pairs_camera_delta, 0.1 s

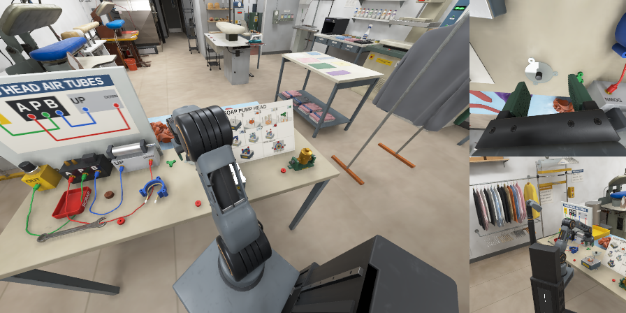R -230 -17 768, -5 58 82, -83 43 -35, 67. Base. Head -48 45. Camera 665, 0 -70 -71

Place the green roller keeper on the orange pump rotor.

position x=-46 y=+0 z=+27 rotation rx=-3.3 ry=-1.9 rz=-3.3 | base forward=+0 left=+0 turn_left=+0.0 | head pan=+0.1 tilt=+0.0
